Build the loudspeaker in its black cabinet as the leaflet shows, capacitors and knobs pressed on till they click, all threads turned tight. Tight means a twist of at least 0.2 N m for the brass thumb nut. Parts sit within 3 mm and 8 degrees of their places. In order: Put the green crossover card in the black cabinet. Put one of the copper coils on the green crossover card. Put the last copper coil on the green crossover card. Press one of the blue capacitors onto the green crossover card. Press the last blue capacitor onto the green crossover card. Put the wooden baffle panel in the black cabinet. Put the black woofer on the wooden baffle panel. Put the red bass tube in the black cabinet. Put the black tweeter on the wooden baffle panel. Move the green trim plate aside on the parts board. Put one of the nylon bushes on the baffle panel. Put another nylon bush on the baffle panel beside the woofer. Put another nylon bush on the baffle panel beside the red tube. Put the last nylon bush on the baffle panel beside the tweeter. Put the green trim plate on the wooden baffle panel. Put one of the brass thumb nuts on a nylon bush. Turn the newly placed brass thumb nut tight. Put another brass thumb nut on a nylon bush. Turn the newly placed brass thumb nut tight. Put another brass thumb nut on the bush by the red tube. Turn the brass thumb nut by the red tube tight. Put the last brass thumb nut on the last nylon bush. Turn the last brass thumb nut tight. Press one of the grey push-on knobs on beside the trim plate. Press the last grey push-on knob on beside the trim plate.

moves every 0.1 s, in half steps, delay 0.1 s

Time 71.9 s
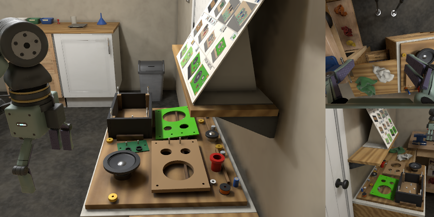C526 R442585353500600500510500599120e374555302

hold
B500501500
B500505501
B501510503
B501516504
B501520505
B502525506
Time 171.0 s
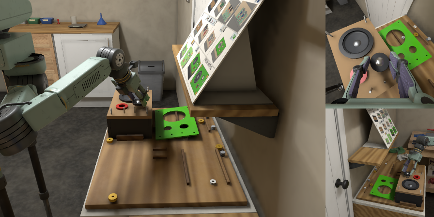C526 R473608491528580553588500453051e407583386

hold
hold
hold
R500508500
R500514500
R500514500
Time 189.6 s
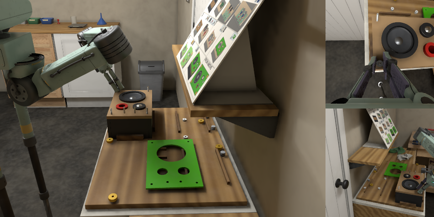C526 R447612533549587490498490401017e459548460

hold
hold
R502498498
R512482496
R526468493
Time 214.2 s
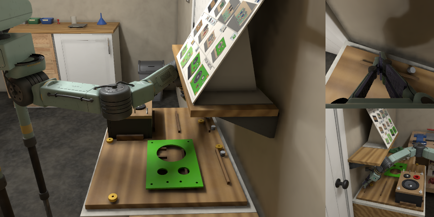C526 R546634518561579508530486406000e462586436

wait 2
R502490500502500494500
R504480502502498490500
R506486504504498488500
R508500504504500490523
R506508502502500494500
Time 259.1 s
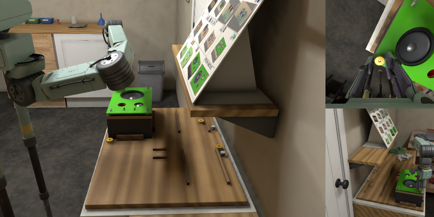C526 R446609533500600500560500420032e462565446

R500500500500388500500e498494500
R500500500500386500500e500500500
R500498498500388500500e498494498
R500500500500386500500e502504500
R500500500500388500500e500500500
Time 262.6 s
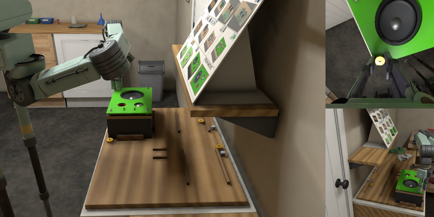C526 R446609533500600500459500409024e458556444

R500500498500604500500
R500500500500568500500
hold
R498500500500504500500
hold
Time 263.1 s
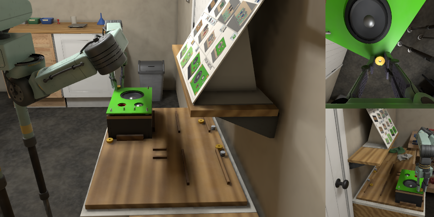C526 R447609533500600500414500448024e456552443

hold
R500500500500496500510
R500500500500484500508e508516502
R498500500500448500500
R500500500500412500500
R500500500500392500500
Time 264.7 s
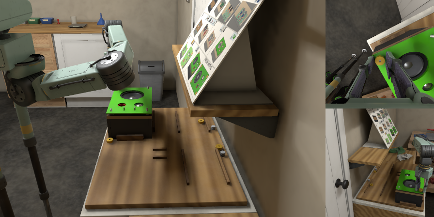C526 R446609533500600500595500469032e462565446

R500500500500390500500e502504500
R500500500500390500500e500500500
R500500500500388500500e500502500
R502500500500390500500e496492496
R500500500500390500500e500500500
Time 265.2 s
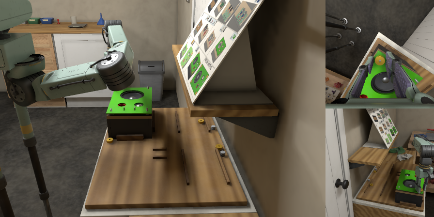C526 R446609533500600500570500572032e461565445

R500500498500388500500e498496498
R500500500500388500500e504510502
R500500500500390500500e500498500
R500500500500396500468e502506502
R500500500500438500500
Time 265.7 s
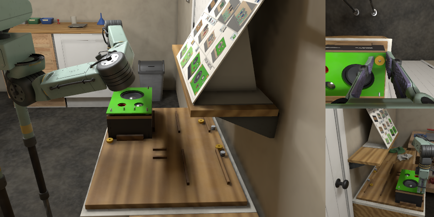C526 R446609533500600500486500599032e462565446

R500500500500490500500
R500500500500546500500
R500500500500590500500
R500500500500610500500
R500500500500612500500
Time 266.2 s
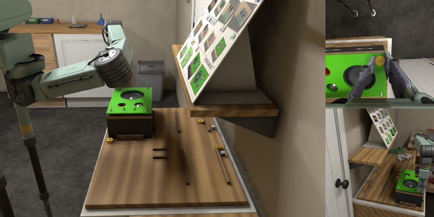C526 R446609533500600500511500599023e461563445

R500500500498612500500e490474496
R500500500498612500500e494486500
R500500500500612500500e498496500
R500500500500612500500e502504500
R500500500500614500500e500500500
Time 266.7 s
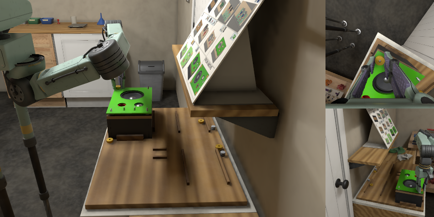C526 R446609533500600500590500543023e457556444

R500500500500612500500e502504502
R500500498500610500500e502504500
R500500498500614500500e502504500
R500500498500614500500e496492500
R500500498500610500500e498496500
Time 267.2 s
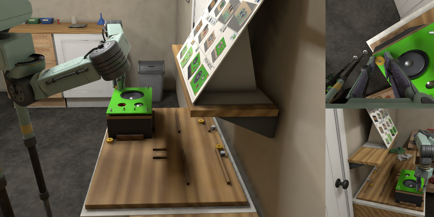C526 R446609533500600500583500445023e458556444

R500500498500612500500e500502502
R500500500500614500500e500500502
R500500500500614500500e502504502
R500500500500612500500e502502500
R500500500500612502500e502504500
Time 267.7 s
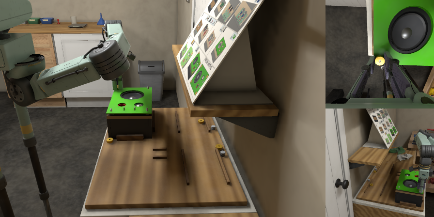C526 R446609533500600500497500400023e458556444

R500502500500612500500e494486498
R500500500500612500500e496492498
R498500500500604500500e494488498
R500500500500566500500
R500500500500524500500
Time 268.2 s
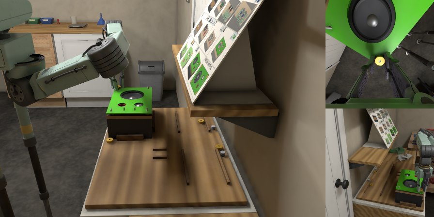C526 R446609533500600500415500448023e456553443

hold
hold
R500500500500496500510
R500500500500484500508
R500500500500444500500
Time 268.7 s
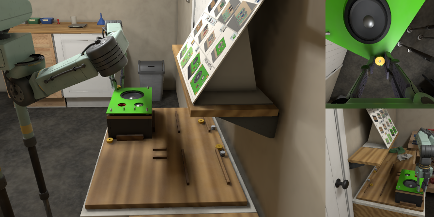C526 R446609533500600500415500447027e456553443

R498500500500404500500e522548509
R498500502500384500500
R500502502500378500500
R500502500500380500500e510526508
R500500500500380500500e502506504
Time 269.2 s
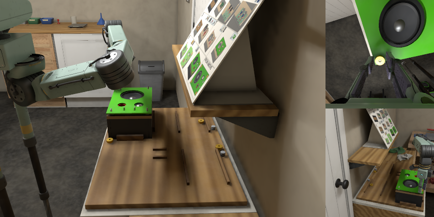C526 R446609533500600500489500401032e461564445

R500498498500378500500e498496500
R500500500500378500500e498496500
R500500500500378500500e502504502
R500500500500378500500e502504502
R500500500500380500500e502506502
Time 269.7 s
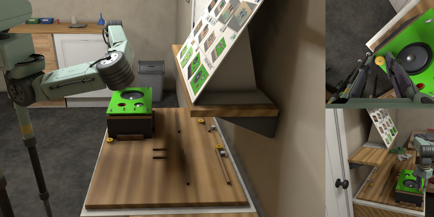C526 R446609533500600500590500456032e462565446

R500500498500382500500e498496498
R500500500500380500500e500500500
R500500500500378500500e500498498
R500500500500376500500e500500500
R500500498500378500500e498496498
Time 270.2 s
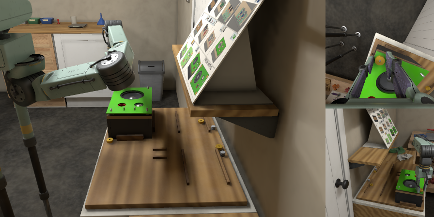C526 R446609533500600500580500560032e462565446

R500500498500380500500e498496498
R500500500500380500500e502504500
R500500500500380500500e498496500
R500500500500380500500e502506502
R502500500500378500500e500500500
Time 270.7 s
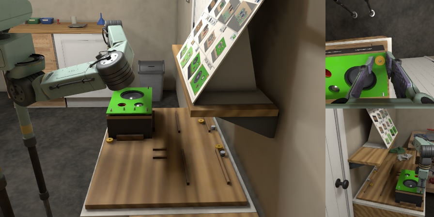C526 R446609533500600500495500600032e462565445

R500500502500386500469
R500500500500434500500
R500502500500486500500e500500500
R500502500500544500500
R500500500500586500500
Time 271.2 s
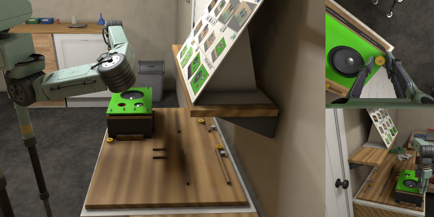C526 R446610533500600500441500581032e462567446

R500498500500606500500
R500500500500606500500
R500500500500606500500e486470493
R500500500500606500500e492484496
R500500500500606500500e502504500
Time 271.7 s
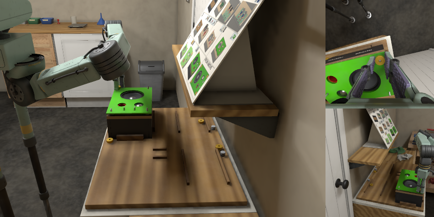C526 R446609533500600500531500595024e458556444

R500500500500608500500e498496498
R500500500500608500500e500502500
R500500500500608500500e500500500
R500500500500608500500e502504502
R500500500500608498500e498496500
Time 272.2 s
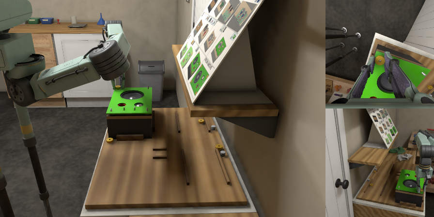C526 R446610533500600500596500527024e458556444

R500500500500606498500e500500500
R500500500500606500500e502504502
R500500500500598500500e502502502
R500500500500590500500e496492500
R502500500500588500500e500500500
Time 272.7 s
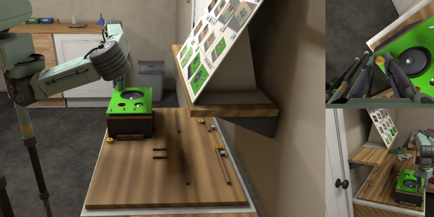C526 R446610533500600500579500439024e458556444

R500500500500586500500e500502502
R500500498500586500500e504510502
R498500498498584500500
R498500500498586500500e502500502
R498500500500582500500e502504502
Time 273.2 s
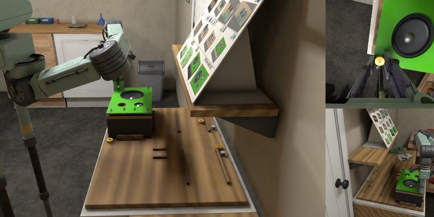C526 R447610533500600500514500401024e458556444

R498500500500552500500
R502500500500522500500
hold
hold
R500500498500502500510
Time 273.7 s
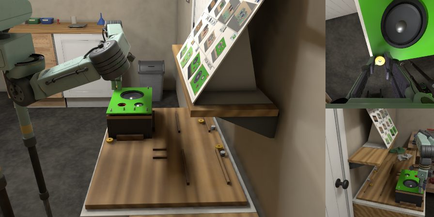C526 R446610533500600500483500401024e458556444

hold
hold
hold
R506490500500498498500
R520472495500498494500
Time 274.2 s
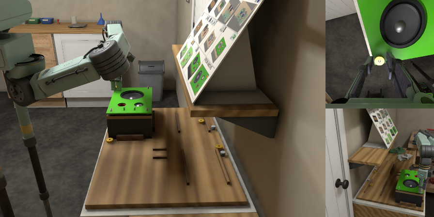C526 R446609533500600500483500402034e458556443

R546464488500496488500
R575474479499494482500
R597488472497492478503
R605494470497492476500e491506474
R605498470497490472500e491508474
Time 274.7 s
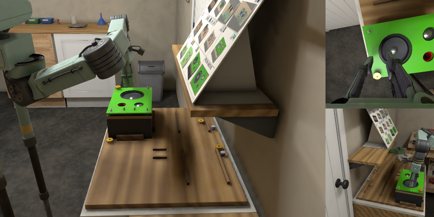C526 R464603528514599499488501401036e455554440

R605502470497490470500e491506474
R603508470497490468500e491506474
R599520468495490466500
R593536466497490464500
R587552467499492464500
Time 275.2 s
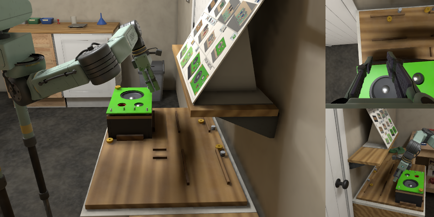C526 R491606520540592498497499400037e453556433

R585558467499494466500
R591554468499496472500
R595544472501496480500
R599538474501498486500
R603536476502498490500
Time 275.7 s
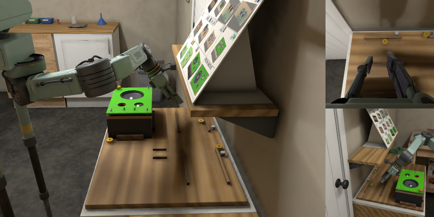C526 R515619512560580500501499400037e452563426

R601536478500496494500
R591538480500496496500
R570538487
R542532494
R518518499
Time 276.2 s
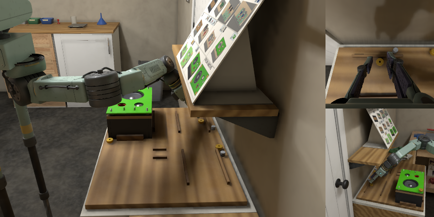C526 R537628506563578500502498400037e455572427

R502508500
R498504500
R500504500
hold
hold
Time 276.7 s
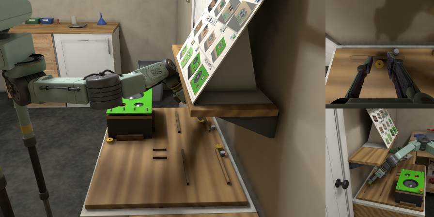C526 R538630506563577501503499400037e456574427

hold
R500514500498498510500
R500530500499498520500
R500532502501500518500
R500524502
R500510500500500502500
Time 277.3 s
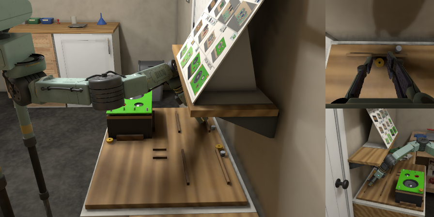C526 R538635506555583501503499400037e457576429

hold
R500500500
R500500500500500500463
hold
R500500500
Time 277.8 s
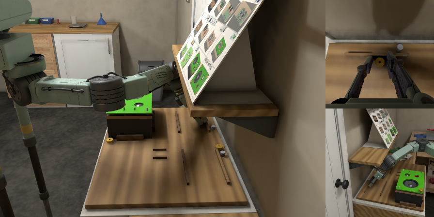C526 R538636506555584501503499400036e457577429

hold
hold
hold
R498496500
R490480502500496494500
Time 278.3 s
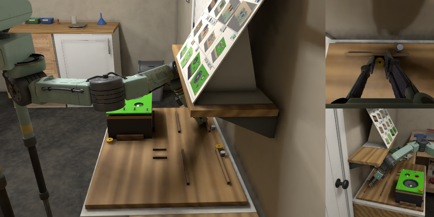C526 R538636506555584501503499400024e457577429

R478460505500490488500
R458446512495480486500
R445444516494474490500
R439452522492468494500
R439462524490466498500
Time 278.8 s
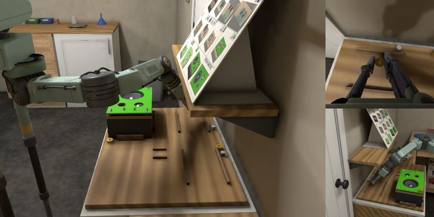C526 R530626509561579506516495401024e453571424

R439470526490464500500
R439476528490464502500
R439480530490464504500
R441482530492466504500
R441480532494466506500
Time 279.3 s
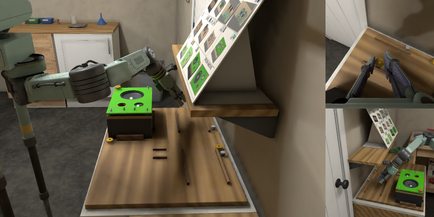C526 R514618516557580518546487412024e448565420

R443478534494464506500
R445474536496464508500
R447472536498466508500
R449468536500466510500
R449464538500464510500
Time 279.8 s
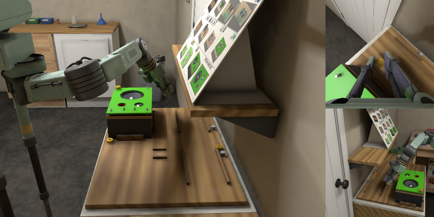C526 R499612524545584531572487431024e447563419

R449462538502464508500
R449464538504464508500
R451466538506466508500
R457472534508470506500
R469490525508476506500
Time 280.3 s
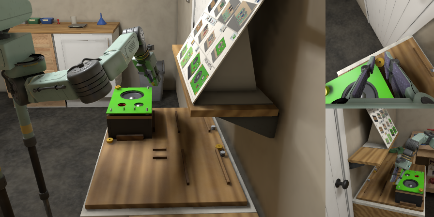C526 R486603534527585545590494458024e449565420

R481504515506484506500
hold
hold
R500500500
hold
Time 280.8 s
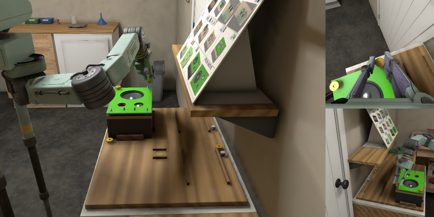C526 R481602538518584551595498469024e450569420

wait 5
R497504486
R495508472502500500500
R495512474
R496512488
R498510498
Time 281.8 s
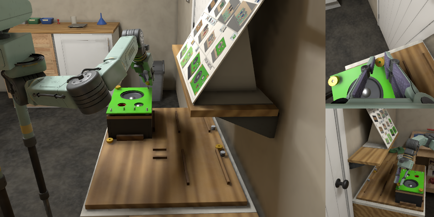C526 R480603534518583552595499469024e448571416

R500506500
R500506500
R500510500
R500512500
R500510500
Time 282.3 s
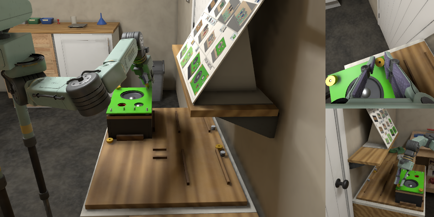C526 R480606534518584552595499469024e448572416

hold
hold
R500504500500500502511
hold
hold
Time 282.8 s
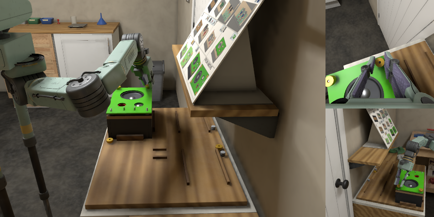C526 R480607534518584552595499469025e448573416

hold
hold
hold
R502500500490482500500
R502500500476450503500
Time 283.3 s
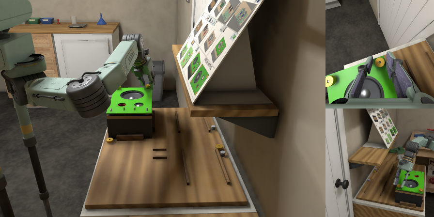C526 R480607534518584552595499469035e448573416

R500500504466426503500
R500502504460418502500
R498502502460418494500
R498502500461418488500
R500506500463418481500
